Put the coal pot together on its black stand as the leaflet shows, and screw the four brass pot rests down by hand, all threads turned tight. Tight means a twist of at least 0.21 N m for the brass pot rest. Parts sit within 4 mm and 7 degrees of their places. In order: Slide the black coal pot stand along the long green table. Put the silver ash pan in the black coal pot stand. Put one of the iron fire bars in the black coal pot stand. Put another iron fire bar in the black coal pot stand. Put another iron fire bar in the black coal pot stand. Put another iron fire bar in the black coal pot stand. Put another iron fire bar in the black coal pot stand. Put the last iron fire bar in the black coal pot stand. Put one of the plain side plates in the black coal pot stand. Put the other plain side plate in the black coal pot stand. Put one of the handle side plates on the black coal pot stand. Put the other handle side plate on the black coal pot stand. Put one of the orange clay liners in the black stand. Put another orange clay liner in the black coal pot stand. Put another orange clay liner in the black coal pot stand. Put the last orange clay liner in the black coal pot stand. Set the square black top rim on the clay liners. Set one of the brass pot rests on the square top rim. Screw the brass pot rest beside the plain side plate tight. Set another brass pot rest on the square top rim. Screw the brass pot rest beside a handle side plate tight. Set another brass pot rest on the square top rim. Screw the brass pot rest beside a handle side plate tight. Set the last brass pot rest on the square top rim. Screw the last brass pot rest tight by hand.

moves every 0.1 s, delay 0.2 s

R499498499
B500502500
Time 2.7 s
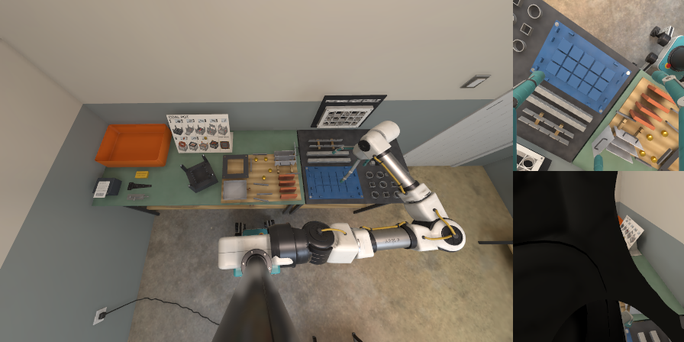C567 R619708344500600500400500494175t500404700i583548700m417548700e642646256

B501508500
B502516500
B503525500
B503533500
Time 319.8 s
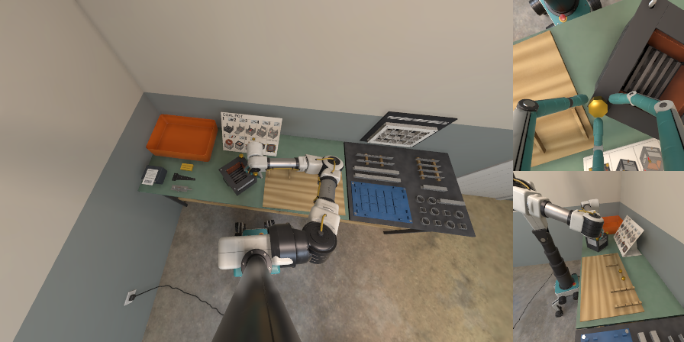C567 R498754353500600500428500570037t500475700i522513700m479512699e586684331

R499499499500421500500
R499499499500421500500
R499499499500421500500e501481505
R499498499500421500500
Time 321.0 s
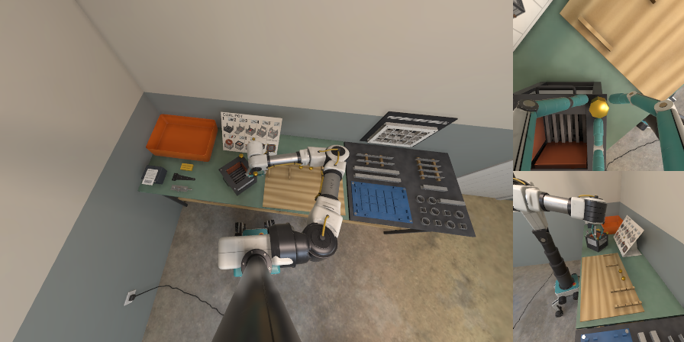C567 R498754353500600500532500405037t500475700i522513700m479512699e587669335

R499499499500421500500
R499499499500434500500t500505500i495497500m504498500
R499499499500458500500t500505500i495497500m501500500
Rt500501500i499499500
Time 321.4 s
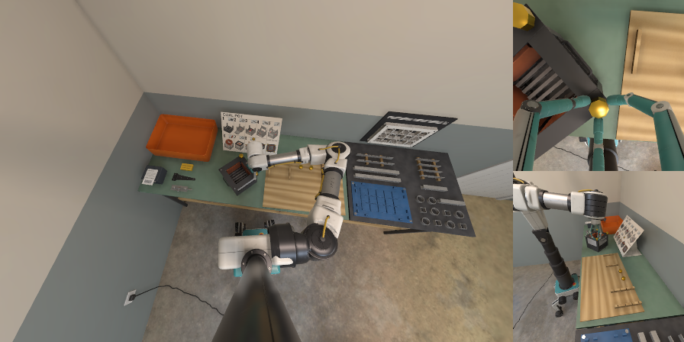C567 R498754353500600500593500463028t500480700i518510700m481510700e586664337

R500499499500493500500t500504498i493496497m508497497
Rt500509497i488492495m514493496
Rt500513496i483490493m517491494
R499498499i484491494
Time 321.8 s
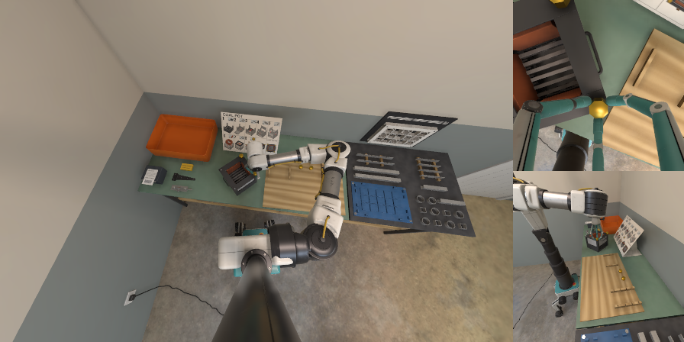C567 R498754353500600500598500480026t500481699i516509700m482510699e586664336

R499498499500504500500i485491494
R499498499500524500500
R499498499500548500500
R499498499500566500500e502507498
R499498499500575499500
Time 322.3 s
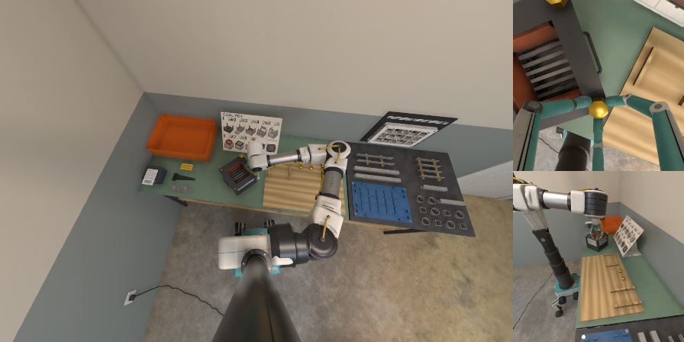C567 R498754353500600500594500467025t500482699i516509699m483510699e586665336

R499498499500577499500
R499498499500578500500
R499498499500579500500
R499498499500579500500i483492494m515490495
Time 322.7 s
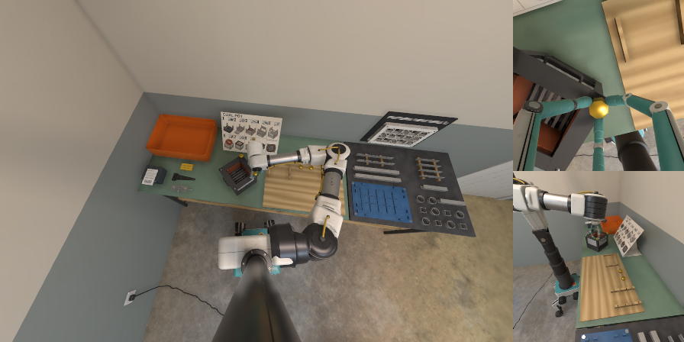C567 R498754353500600500540500408025t500482699i517509700m483510699e587668335

R499498499500579499500
R498498499500579499500
R498498499500579499500e502512496
R498498499500579500500
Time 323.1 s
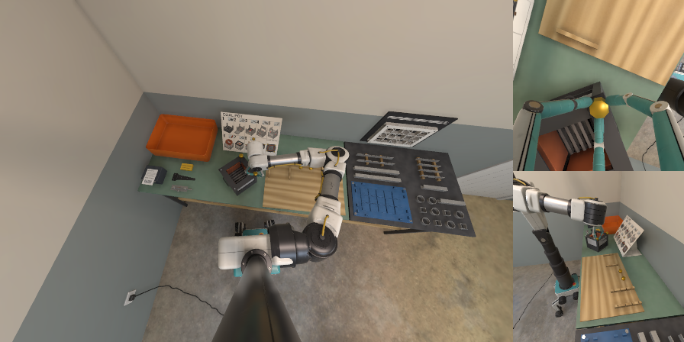C567 R498754353500600500454499411025t500482699i517509700m484510699e587674334

R499498499500578500500i482493494m513490495
R498498499500578500500
R498498499500579500500
R498498500500579499500e500515495
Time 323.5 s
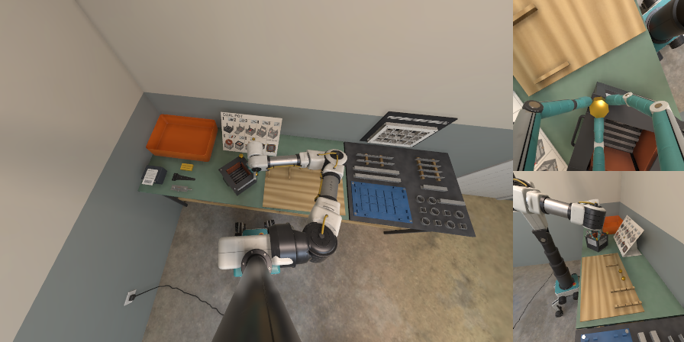C567 R498755353500600499402500479024t500482699i517509700m484510699e587679333

R498498500500579499500
R498498500501579499500
R499498500501579500500i481494494
R499498500501579500500e501517493
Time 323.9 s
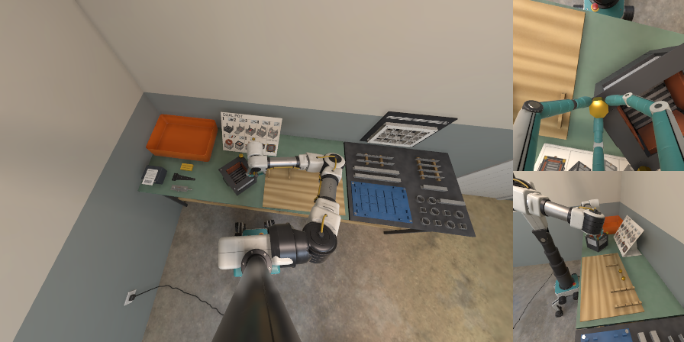C567 R498755353500600499422500562025t500482699i517509700m483509699e586684331

R499498500500579500500
R499498500500579500500
R500498500500579500500
R500498500500579500500i484493494m516492494e498518491
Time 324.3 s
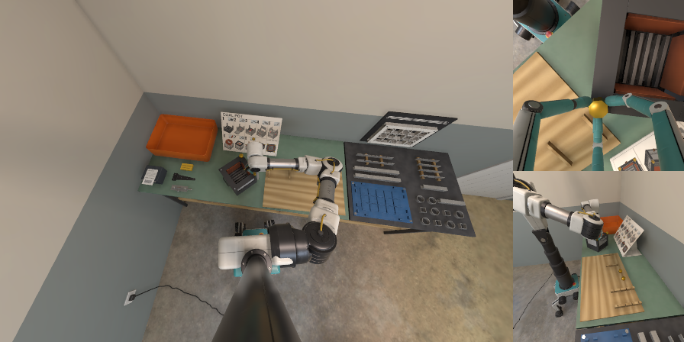C567 R498754353500600500498500600025t500482699i515509700m482509699e585690329

R500498500500578499500
R500498500500575499500t500509497i488495496m512494496
R500498499501556499500t500503499i496498499m504498499
R500498499501534500500t500499500i500501500m499500500
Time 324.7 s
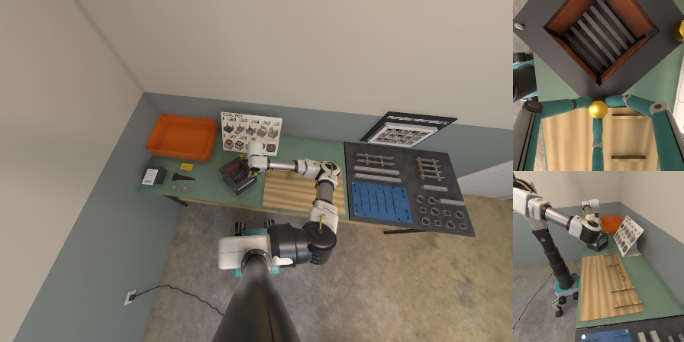C567 R498755353500600499576501565025t500482699i516509700m482509699e584697326

R499498499501516500500t500499500i501501500m499500500
R499499499500506500500t500499500i501502500m498500500
Rt500498500i502502500m498501500
Rt500496500i505503500m497502500
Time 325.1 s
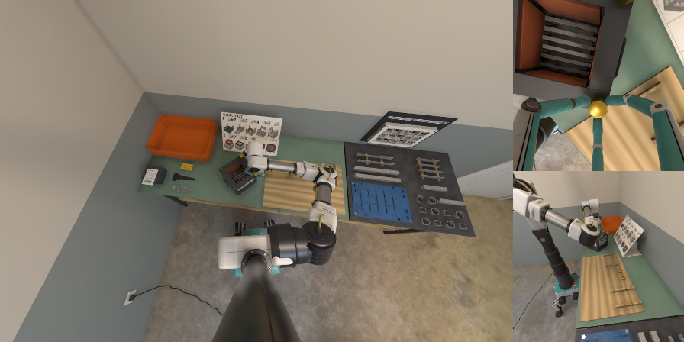C567 R498754353500600500595500530029t500479699i517510700m480510700e583700325

Rm498502500
Rm500502500
hold
Ri500499500
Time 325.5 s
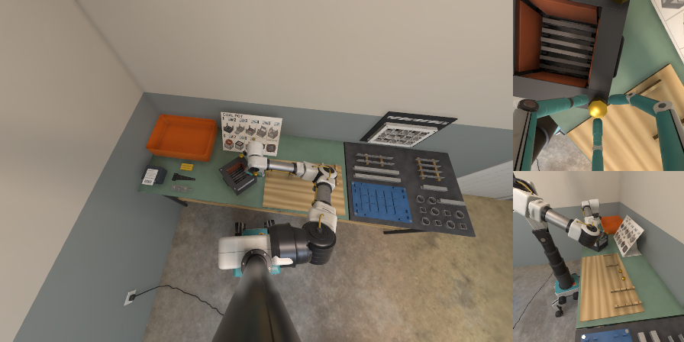C567 R498754353500600500596500529038t500475700i522513700m478512700e583700325

hold
R499500498
hold
hold
R499499499
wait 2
R499499499500475500500
R499499499500451500500e507483507
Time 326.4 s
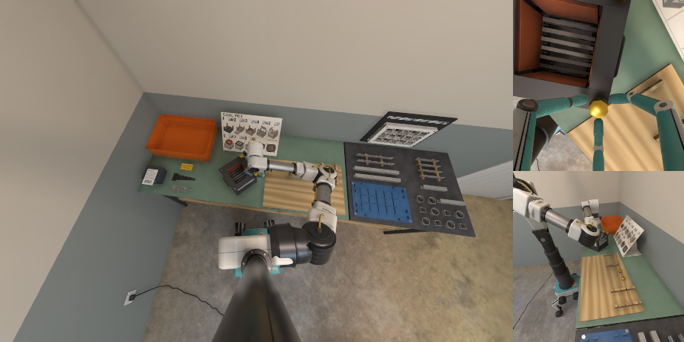C567 R498755353500600500596500529037t500475700i522512700m478513700e583700325

R499498499500432500500
R499498499500425500500
R499499499500422500500
R499499499500421500500
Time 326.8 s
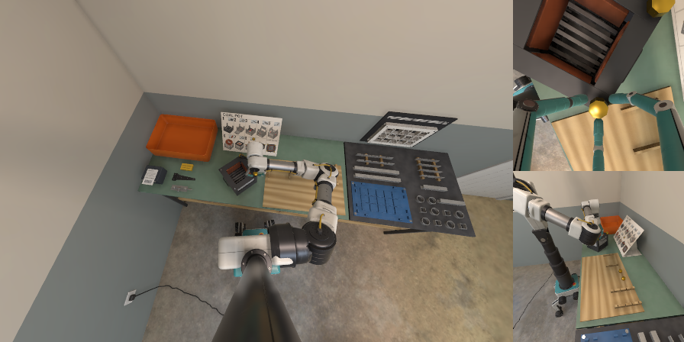C567 R498755353500600500568500573037t500475700i522512700m478513700e585694328

R499499499500421500500e507478507
R499499499500421500500
R499498499500421500500
R500499499500421500500
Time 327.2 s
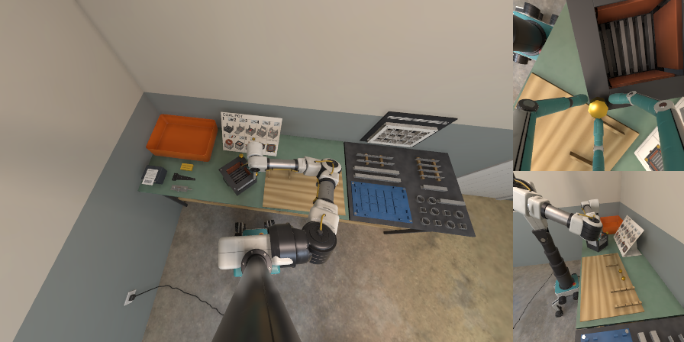C567 R498755353500600500487500599037t500475700i522512700m478513700e586688330

R500498499500421500500
R499499499500420500500
R499498499500420500500e503480506
R499499499500421500500
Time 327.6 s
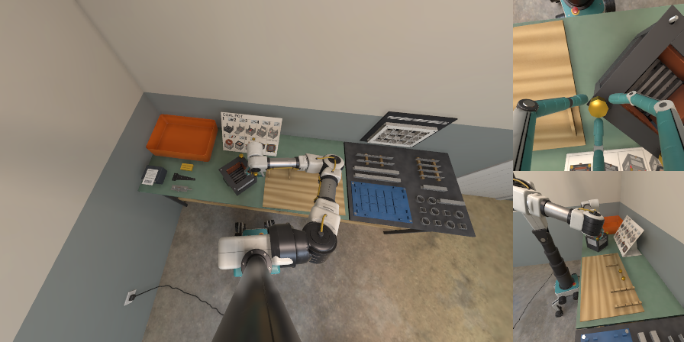C567 R498755353500600500415500552037t500475700i522512700m478513700e587682332

R499499499500421500500
R499499499500421500500
R499499499500421500500
R499499499500421500500e500483504
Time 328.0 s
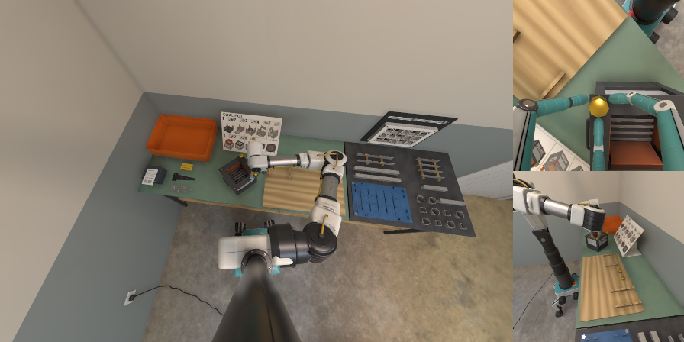C567 R498754353500600500406500466037t500475700i522512700m478513700e587676334

R499498499500421500500
R499498498500420500500
R499498499500420500500
R499499499500421500500
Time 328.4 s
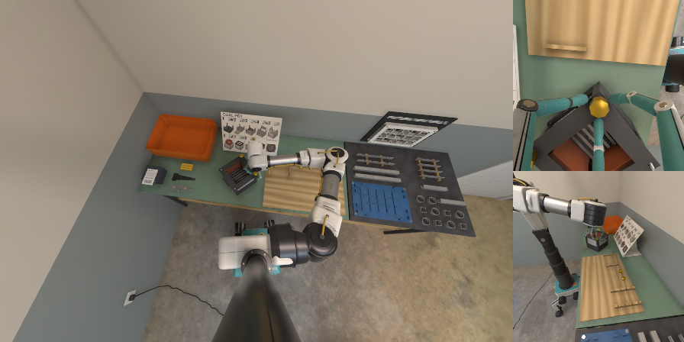C567 R498754353500600500467500406037t500475700i522512700m478513700e587671335

R499499499501421500500e499484503
R499499498500421500500t500503500i497498500m503498500
R499498499500421500500t500505500i495497500m505497500
R499499499500425500500t500505500i495497500m505497500
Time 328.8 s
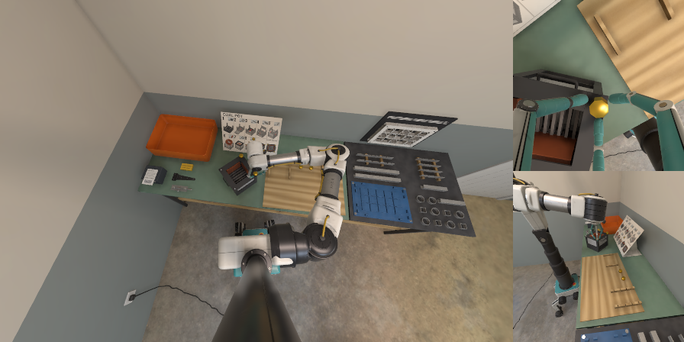C567 R498754353500600500553500415037t500475700i522512700m478513700e586666336

R499499499500445500500t500505500i495497500m505497500
Rt500505500i499500499m501500499
Rt500503499i495497498m506498498
Rt500507497i489492496m512495496
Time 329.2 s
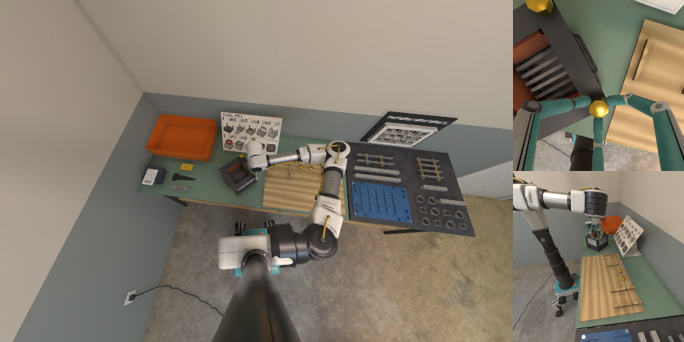C567 R498754353500600500597500474027t500481700i517510700m482509700e586663337

R500499499t500511496i483489494m518491494
Rt500512496m518491494
Rt500508498i489493496m513495496
hold
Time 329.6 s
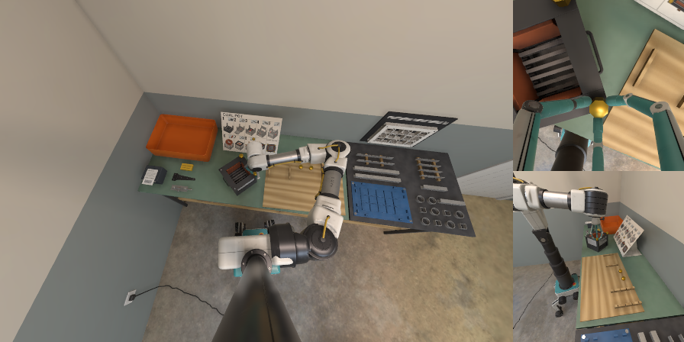C567 R498754353500600500598500480025t500482699i516509700m483509700e586663337

hold
R500498500
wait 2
R500498500500524500500t500510497i487492495m515495495
R499498500500549500500t500511496i486491494m517494494
R500498500501568500500t500512496i484491494m517492494
R500498500501576500500i483492494m516490494e503510497
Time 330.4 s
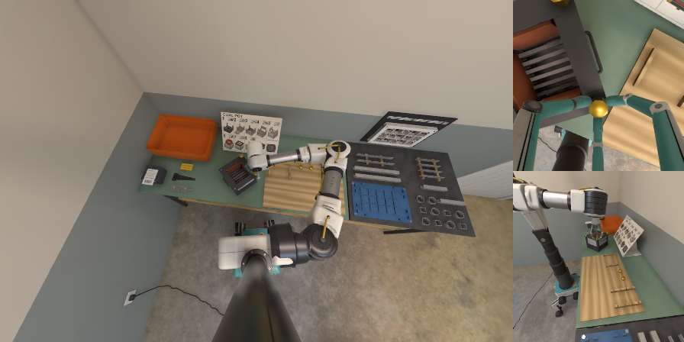C567 R498754353500600499595500469025t500481699i517508700m484510700e586664337

R500498499501578500500
R500498499500579500500
R499498499500579500500
R499498499500579500500
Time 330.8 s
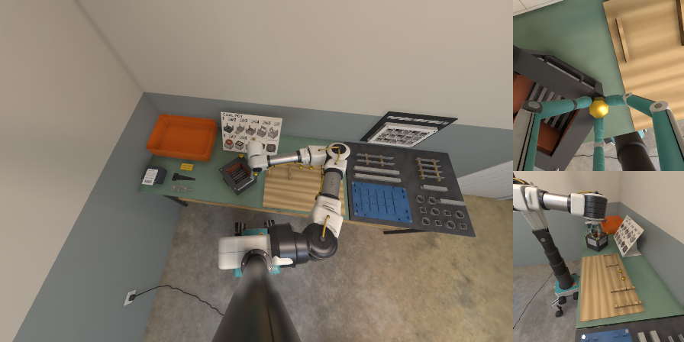C567 R498754353500600500541500409025t500482699i517509700m484510700e587668335

R499498499500579500500
R499498499500579500500i482493494m516489494e502513496
R499498499500579500500
R499498499500579500500
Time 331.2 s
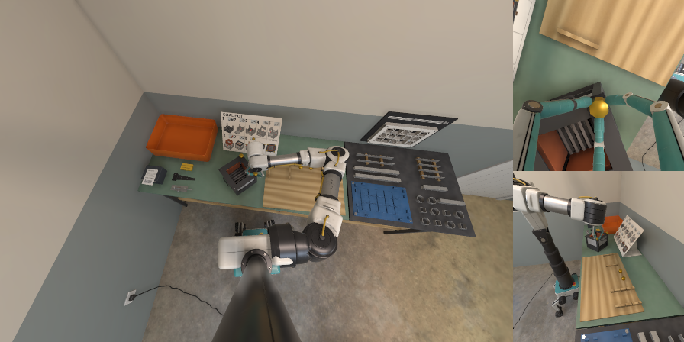C567 R498754353500600500455500411025t500482699i517508700m484510700e588673334

R499498499500579500500
R499498499500579500500t500510497i484493494m514491494e500513496
R499498499500579500500t500508497i485494495m512491495
R499498499500578500500t500509497i484494494m513491495
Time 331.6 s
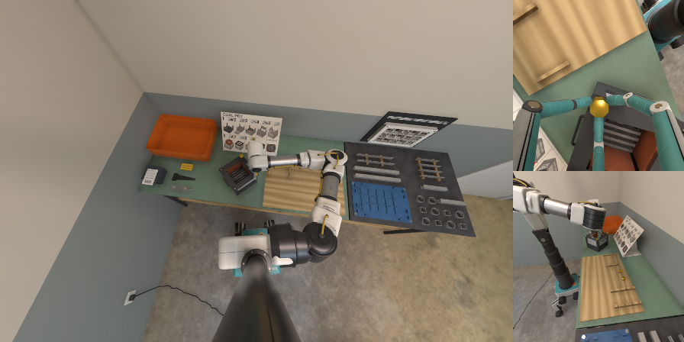C567 R498754353500600500402500479025t500482699i517509700m484510700e587678333

R498498499500578500500t500510497i482493494
R499498500500579500500
R499498500500579500500t500511497m514491495e499516494
R499498500500579500500t500512496i482492493m515491494
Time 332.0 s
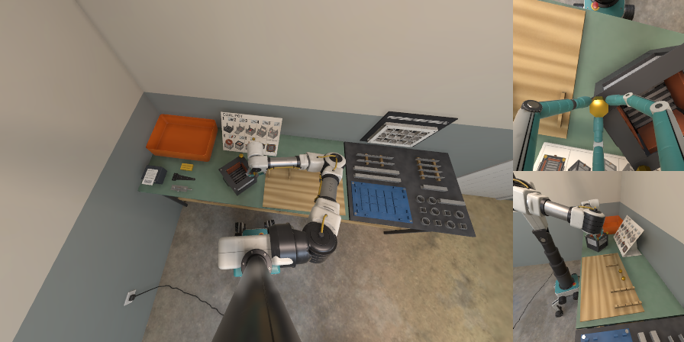C567 R498754353500600500421500562025t500481699i517509700m484509699e587684331

R499498500500579500500
R499498500500579500500
R499498500500579500500e498517493
R499498500500579500500
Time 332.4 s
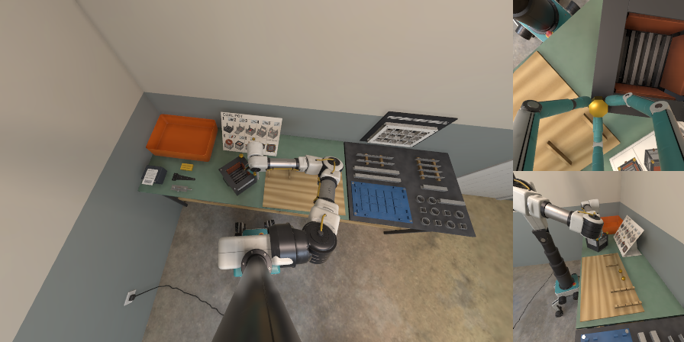C567 R498754353500600500498500600025t500481699i516509699m483508699e586690329

R499498500500579499500
R499498499500575500500t500509497i487495496m512494496
R499498499500556500500t500503499i496498499m504498499
R499498499501534500500t500499500i501500500m501500500
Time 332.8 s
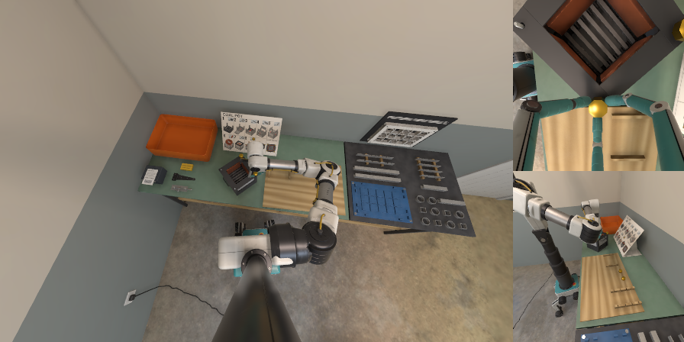C567 R498754353500600499576501565025t500481699i516508699m483508699e584696327

R499498499500516499500t500499500i501501500m499500500
Rt500498500i502501500m499500500
Rt500498500i502502500m498500499
Rt500497500i503502500m498501499
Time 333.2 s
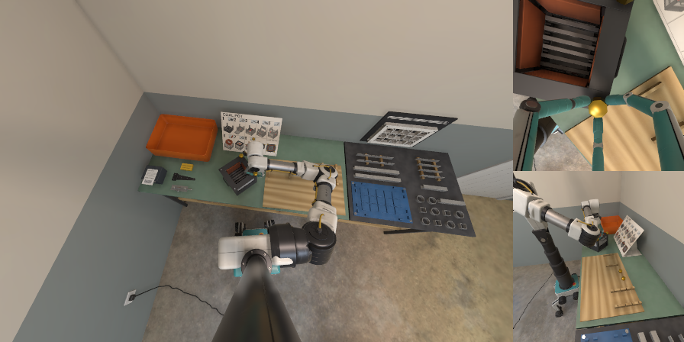C567 R498754353500600500595500530029t500479699i518509699m481510700e583699326

Rt500499500
Rt500499500i502501500m498501500
Ri501501500m499501500
Rm500501500
R499500499m500501500
